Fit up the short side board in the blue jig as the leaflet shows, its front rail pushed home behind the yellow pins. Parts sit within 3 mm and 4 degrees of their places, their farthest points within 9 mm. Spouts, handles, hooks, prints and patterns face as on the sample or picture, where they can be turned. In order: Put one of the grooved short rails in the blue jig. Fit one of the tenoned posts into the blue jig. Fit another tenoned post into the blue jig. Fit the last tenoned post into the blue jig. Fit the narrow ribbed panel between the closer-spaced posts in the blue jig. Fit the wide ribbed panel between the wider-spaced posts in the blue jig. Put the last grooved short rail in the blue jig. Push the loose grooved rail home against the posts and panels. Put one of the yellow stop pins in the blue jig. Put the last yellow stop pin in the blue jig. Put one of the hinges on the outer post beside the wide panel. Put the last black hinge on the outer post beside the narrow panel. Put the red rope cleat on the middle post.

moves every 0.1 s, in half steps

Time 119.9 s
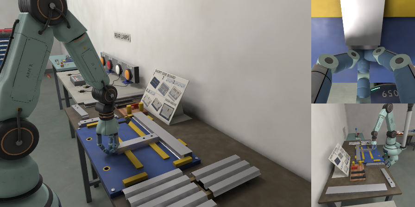C521 R452633457499600500499500400000t500494647i505506646m493505647e423494425

R512500507t500503498
R515500508
R517500510t500513492i487488489m518490488
R520500513t500521486i476481479m528483477
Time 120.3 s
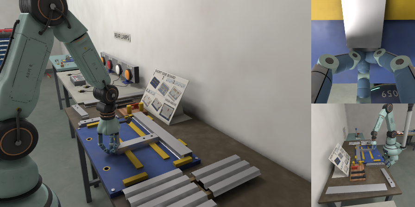C521 R453633457499600499499499400000t500497645i504508646m492506647e424495426

R523500514t500523483i473479473m532481471
R525500516t500522484i474478474
R525500516501500498500
R530500517i474477475m532480472
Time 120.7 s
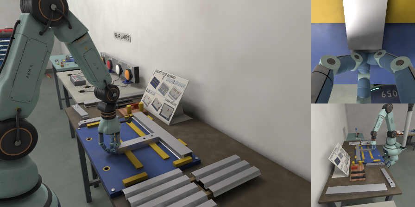C521 R453633458499600498499498400000t500501643i502510645m493506647e424495427

R533500520t500520486
R505502503500500500500
R504502501502500499500m533479471
hold
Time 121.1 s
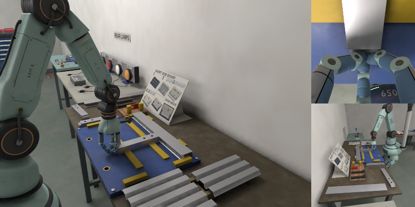C521 R453633457498600498499498400000t500500644i502510645m492505647e424495426

hold
hold
Rt500521484
R505502505501500498500
R502502501503502495500t500516489i480480482m527484479
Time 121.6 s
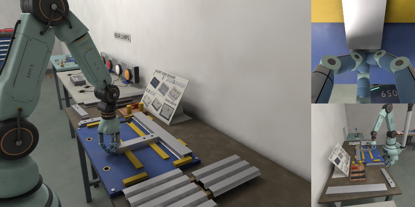C521 R453633457498600499499499400000t500500644i502510645m492505647e424495426

R498500499503502495500m527483478
R493494496t500522484i474477474m533480471
R490486494
R493470496
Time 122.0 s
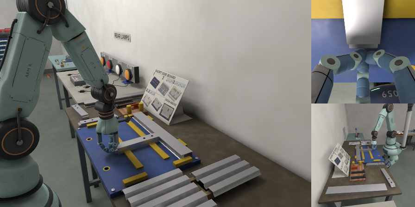C521 R452631457501600500498500400000t500498645i502508645m492504647e421493424

R494456502
R490446524500496500500
R483446550500492500500t500522484i475479475m532482472
R473468580500486500500t500507493i488486487m519490484
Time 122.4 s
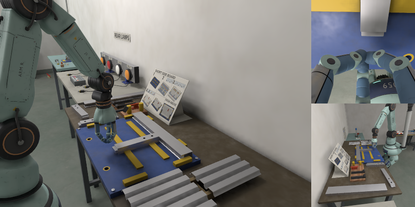C521 R450620462502600500501500400000t500498645i502508645m492504647e415490418

R463494604501482502500t500478501i515503500m491506498
R458508616501482502500t500460502i534517502m472517500
R456510618501482502500i532516503m473518502
R458510616502480499500t500473500i528514502m473516502
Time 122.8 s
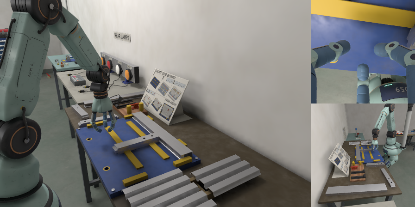C521 R443620483501600500513500401036t500471647i520515646m479512646e418495430

R460510615502480499500m486508500
R458510616502482501500i507502500
R458510618501482502500t500499500
R458510618502480501500
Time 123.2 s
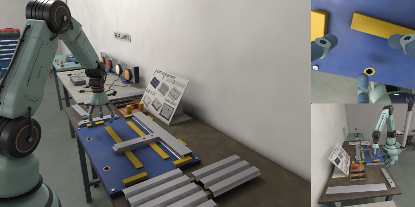C521 R433622511501600500529499404077t500453646i540523647m460523647e418503446

R458510616502480501500i500499500m501500500
R459510607502482499500
R464508595502486499500
R476506571502490501500
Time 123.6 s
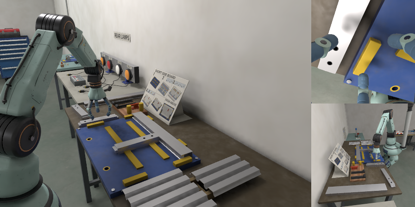C521 R425624531502600500540499408076t500454646i540523647m460523647e415513461

R484504548502492501500
R494502523
R498500507
R500500500500500500500
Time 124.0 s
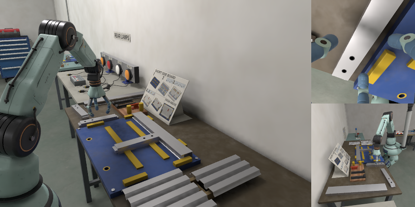C521 R422624540501600501544500410076t500454646i540523647m461523647e414517465

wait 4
R499500498
hold
hold
hold
R498518499
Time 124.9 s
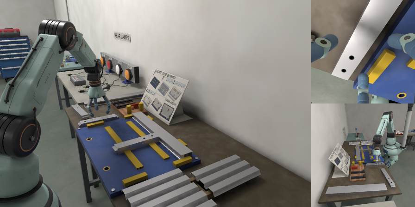C521 R422625540501600501544500410076t500454646i540523647m461523647e414517465

R496536499500498500500
R496544499
R498542501
R499540498
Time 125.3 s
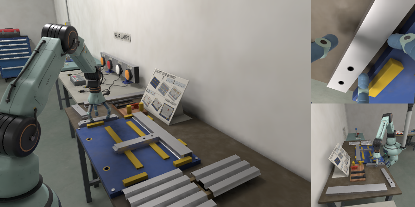C521 R422634540501600501545500411076t500454646i540523647m461524647e414521468

R500532500
R500520500
hold
hold
Rt500506501i495497500m505496500
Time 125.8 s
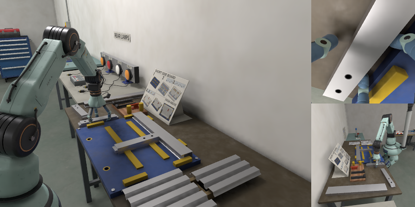C521 R422638540501600501545500411076t500454646i540523647m461523647e415523470

Rt500512501i489494500m510493500
Rt500512500m510493499
Rt500513499i489494499m511493499
Rt500513499i501501499m511493499
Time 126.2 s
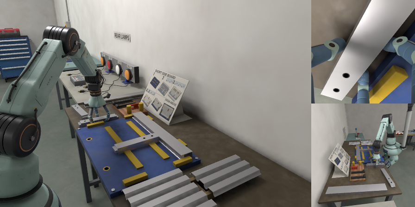C521 R422637540501600501545500411054t500465647i530518647m470518647e415523470

Rt500501500m511493500
Rt500502499i498497499m503497499
Rt500507497i488491497m506493496
Rt500514495i483489495m511491493
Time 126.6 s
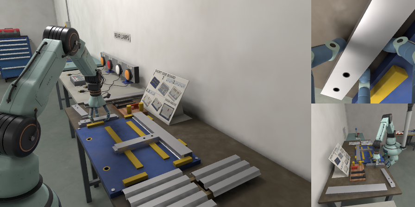C521 R422637540501600501545500411051t500466647i529518646m474518647e415523470

Rt500517494i483489494m516488492
Ri488490495m514489494
Rt500516495i492490497m510489496
Ri494489497m507488497
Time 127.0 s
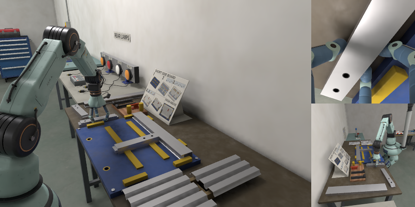C521 R422638540501600501545500411042t500467647i522517645m480517645e415523470

Ri490490495m509490495
hold
R500496500
R500480500
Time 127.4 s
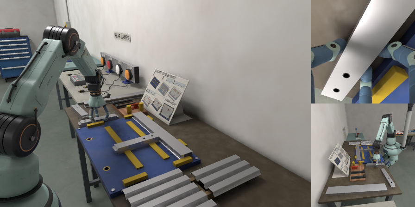C521 R422638540501600501545500411041t500467647i521517645m481517644e415523470

R502458499m507489496
R510432493502500499500
R524416483
R556436463502498499500
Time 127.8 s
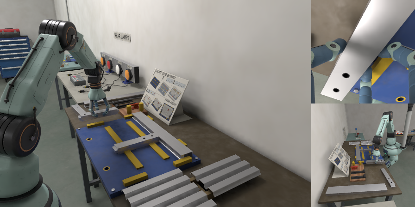C521 R424625538501600502545501411041t500467647i520517644m481517644e415516463

R582472450502496499500i493490496
R587502446500496500500
R578518451500496500500
R553526466
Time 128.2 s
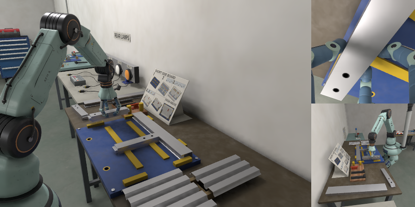C521 R441623527501600503548502412041t500466647i520517644m481517644e422511456

R530524481500498500500
R512514490
hold
R500498500
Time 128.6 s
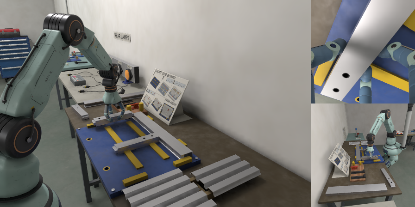C521 R445627524501600503548502413041t500466647i520517644m481517644e424512456

Ri494489497m506488496
R500500500t500519493i490487495m510486494
R500510500501500502500t500528489i480481488m520480487
R498520501t500530487i478480486m522479485
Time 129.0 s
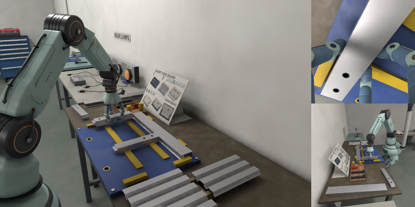C521 R445628524500600503548502413037t500466647i517515644m483516644e424512456

R497516503499500502500t500531486i480481486
R494508508t500530487i485480488m515480488
R496508507i489480490m512479489
R497512505
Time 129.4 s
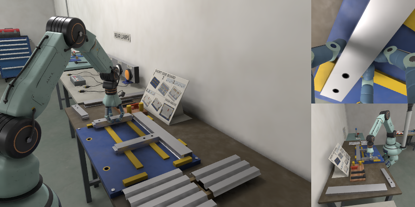C521 R445631525499600502548502413033t500467647i512516643m488516642e424514458

R499512502
R501510502t500530487i490478490m510477489
R506504507
R513500511i491478490m509477489
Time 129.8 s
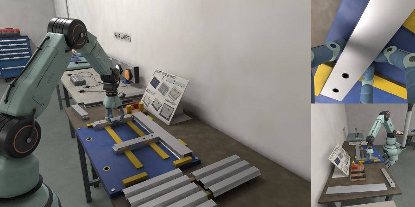C521 R446633525499600502548502413033t500467647i512516643m488516642e425515459

R518500512
R516500512i493478491
R513498511
R513498511502500499500t500530486i494477491m509477489
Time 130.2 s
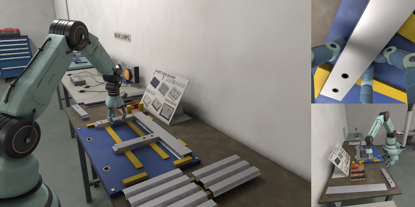C521 R448633526499600502549502413033t500467647i512516642m487516643e426517460

R516498512
R518498514t500530487i485482487m517482487
R519498517
R519498515
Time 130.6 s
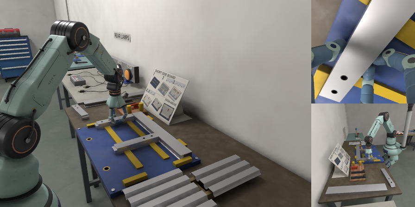C521 R449633527498600502550502413031t500467646i507517641m490516642e427518461

R516496512i490482489m514481488
hold
hold
R505498503
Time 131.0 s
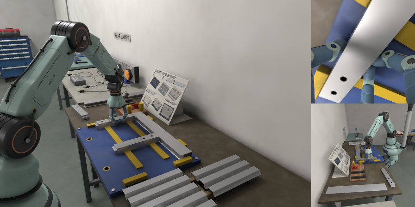C521 R449633528498600502550503413031t500467646i506516640m490516641e427518461

R498500499502502499500t500522492i491490493m511486492
R498500499t500508498i497495498m503495498
Rt500499500i501501500m498501501
Rt500497500i503501500m496501501
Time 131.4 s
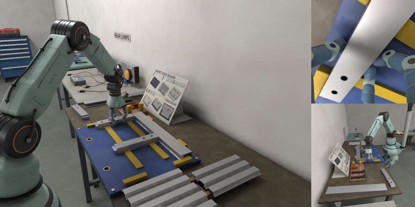C521 R449633527498600503549503413034t500465647i507518641m490518642e427517460

Rt500495500i504502501m494502501
Rt500487500i524507504m479508503
Rt500489500i530506505m474510504
Rt500496500i523503504m479503503
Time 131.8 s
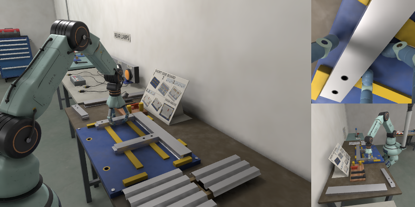C521 R449633527499600503549503413066t500454647i530523645m470525645e427517460

Rt500503500i511500502m489498502
hold
R500498500t500502500i501499501
R500480500i501499500
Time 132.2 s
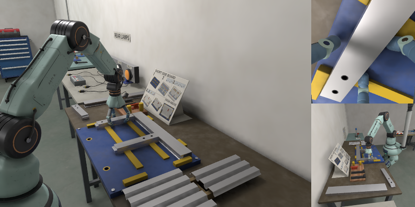C521 R449633527499600503549503413069t500457647i536522647m463522647e427517460

R499460498500496500500i501499500
R490446494501484498500
R478444489501468498500t500505500i496497500m504497500
R469466486499454498500
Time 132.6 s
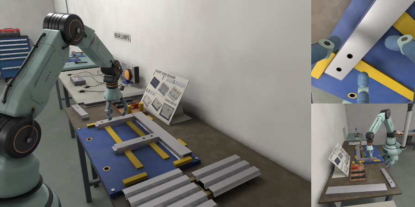C521 R446622526499600504563503422065t500460647i535520646m465521647e424511455

R464490483499444498500t500505500m504497500
R462504482499438498500t500505500i496498500m504497500
R462504482500438500500t500505500i496498500m505497500
R461504480498438501500t500505500i496498500
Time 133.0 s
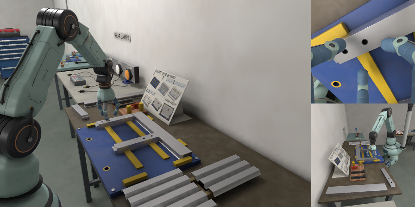C521 R438622522499600503591502458053t500466647i530518646m470517647e421508452

R461506480498438499500t500505500i496498500m505498500
R460506482499440498500t500505500i496498500m505498500
R460504482500440500500t500505500i496497500m505498500
R462504482498440501500t500505500i496497500m504497500
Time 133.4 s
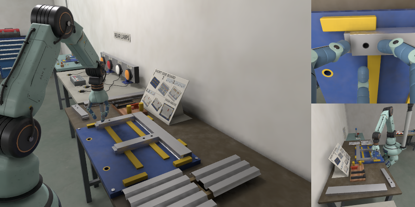C521 R429623518499600502600501503042t500472647i526515646m475515647e418505451

R462504482498438499500t500505500i496497500m504497500
R464504483500444500500t500505500i496498500m504497500
R468504484500450500500t500505500i496498500m505497500
R476504488498462501500t500505500i496498500m505497500
